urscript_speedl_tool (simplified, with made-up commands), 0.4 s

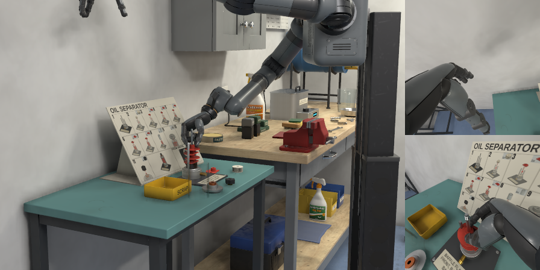R -37 376 1937, 0 80 -61, -98 11 13, 5, tips 17 31 124, 25 61 125, 6 44 74, -13 40 66. L -299 -78 1692, 0 100 -2, 100 0 -2, 96, tips 17 13 122, 29 -106 123, 6 -107 125, -18 -107 121. Base. Camera 502, 0 17 98, 100 0 0

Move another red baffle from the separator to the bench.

right: speedl(in_tool([0.069, -0.013, -0.088, 0.00, 0.00, 0.00]), a=5)
right: rq_move(254)
right: set_thumb([0.001, 0.002, 0.000])
right: set_index([0.000, -0.001, 0.001])
right: set_middle([0.000, 0.000, -0.006])
right: set_ring([0.000, 0.000, -0.006])
left: speedl(in_tool([0.000, 0.000, 0.000, 0.00, 0.00, 0.00]), a=5)
left: rq_move(0)
left: set_thumb([0.000, 0.000, 0.000])
left: set_index([0.000, 0.000, 0.000])
left: set_middle([0.000, 0.000, 0.000])
left: set_ring([0.000, 0.000, 0.000])
set_base([0.000, 0.000, 0.000])
